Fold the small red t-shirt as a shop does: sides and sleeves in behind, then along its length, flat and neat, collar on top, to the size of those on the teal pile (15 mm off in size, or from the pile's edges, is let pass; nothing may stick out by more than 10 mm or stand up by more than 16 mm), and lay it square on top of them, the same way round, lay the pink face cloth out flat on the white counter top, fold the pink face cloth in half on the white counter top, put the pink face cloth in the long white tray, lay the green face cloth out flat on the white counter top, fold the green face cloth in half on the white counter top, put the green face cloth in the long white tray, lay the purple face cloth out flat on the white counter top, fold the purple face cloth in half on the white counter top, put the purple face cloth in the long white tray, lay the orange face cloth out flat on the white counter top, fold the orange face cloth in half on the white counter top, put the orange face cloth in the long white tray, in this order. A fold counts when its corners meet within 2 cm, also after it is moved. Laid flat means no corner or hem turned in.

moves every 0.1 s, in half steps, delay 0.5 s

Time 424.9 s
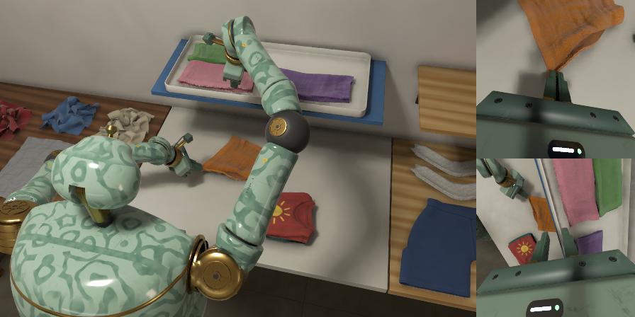C548 R492694494490592539529465589026e523658405 L453794502554578531536512407003e356735460

R514522454496496520503 L468452476499512504500
R511526455496494520500 L471444472499512504500
R511528455498494520503 L471440471501512502500
R509532457498494520500 L474436469501512502500
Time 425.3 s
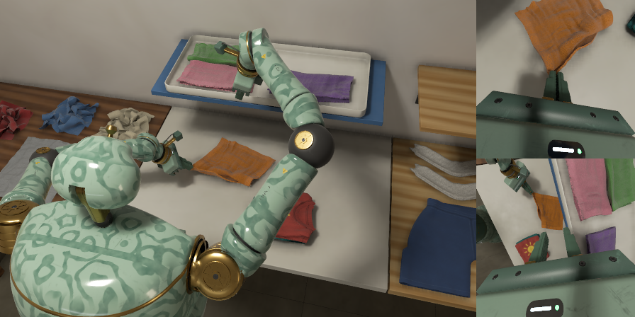C548 R495697486479590538530469590034e534662397 L445788500555579528530513405003e347730459

R507534456498496522503 L478430468499514504500
R504538459498496522500 L483426468499514504500
R503540461498494520500 L485422466501514504500
R502544465496494520500 L488418465501512504500e484446499
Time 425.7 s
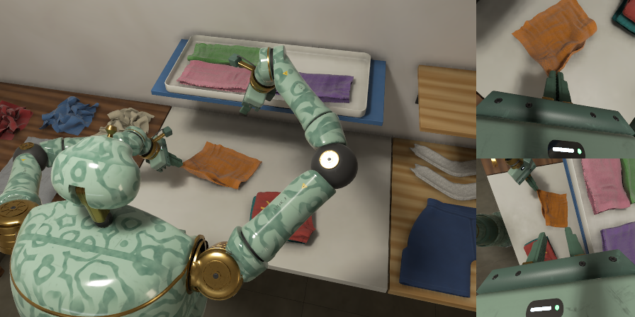C548 R498702476465587535531476592040e544670389 L438777494555580523521514403003e339724459

R499546468496494520500 L491414466499512504500
R498548472498494522500 L495412469499514502500
R495548474498494522503 L498410470499514502500
R495550475498496520500 L500410471499512504500
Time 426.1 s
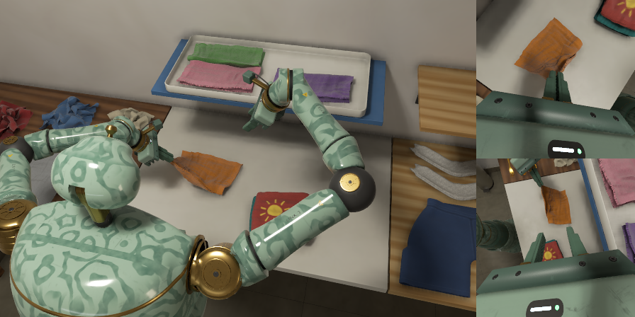C548 R499710468451581533532481593043e552679381 L434763488555581519512514402003e333715458

R492550479499496518500e510530482 L502410473501512504500
R491550481499496518500 L502412478501512502500
R490550484499496518500 L504412480499512502500
R489550486497496518500 L506416481499512502500
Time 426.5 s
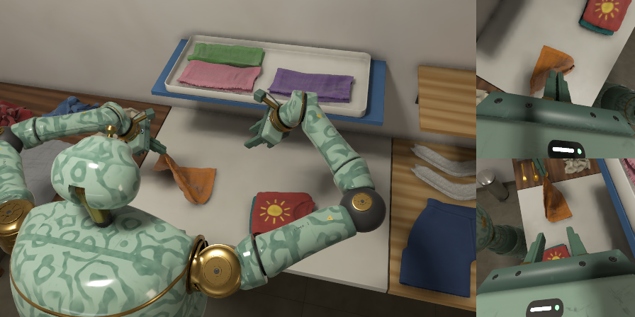C548 R499720461438573529530488595044e557689376 L432745481555583514503515401003e331704458

R489548488497496516500 L507418485501510502500
R488546490500496515500 L508422488501508502500
R488544492500496515500 L507426490499508502500
R490542493498496512500 L507432490499508502500
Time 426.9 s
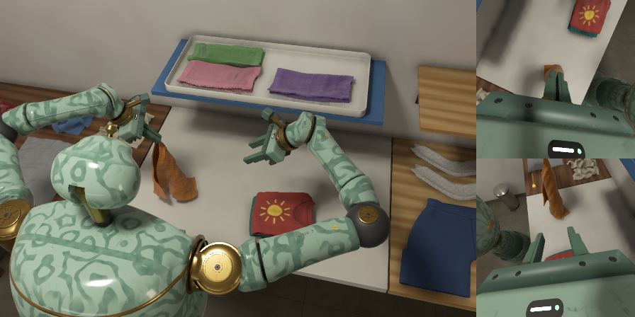C548 R497730457428564526529493596046e558695373 L432727476554584510495515401003e333694458

R489536495499498510500 L506440493499508502500
R492522498500498506500 L504464495
hold
hold
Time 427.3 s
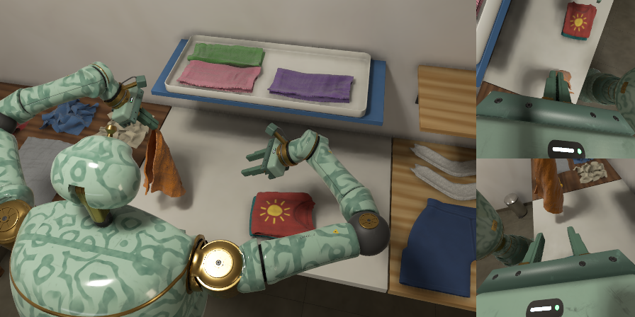C548 R495740455420555523526497596046e559701373 L433710474553585507488515402003e337685458

hold
L500498500
hold
R500500500
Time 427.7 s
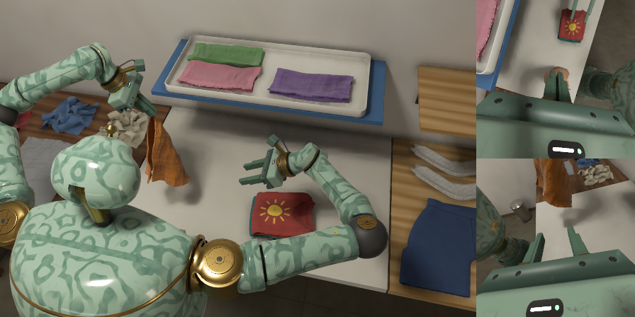C548 R493747454416550522525500597046e559704374 L435700473552585504484515402003e340680457

hold
hold
hold
hold
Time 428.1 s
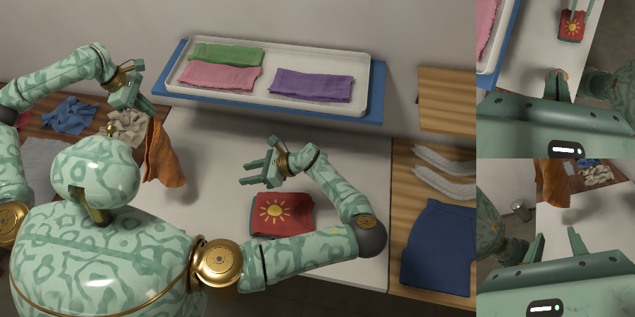C548 R493747454416550522525500597046e559704374 L435700473552585504484515402003e340680457

hold
hold
hold
hold
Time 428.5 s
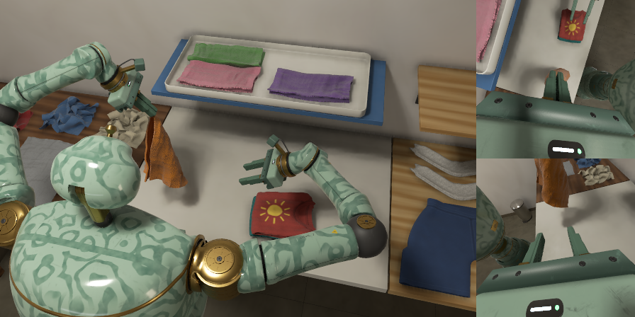C548 R493747454416550522525500597046e559704374 L435700473552585504484515402003e340680457

hold
hold
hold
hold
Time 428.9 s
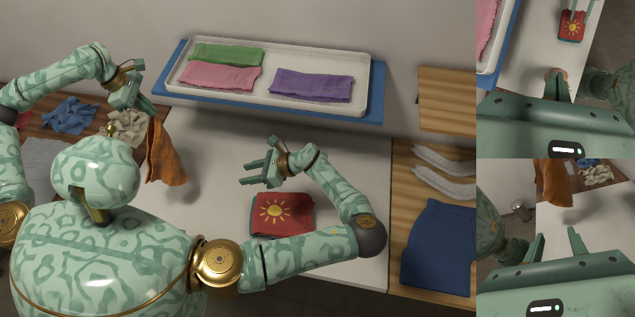C548 R493747454416550522525500597046e559704374 L435700473552585504484515402003e340680457

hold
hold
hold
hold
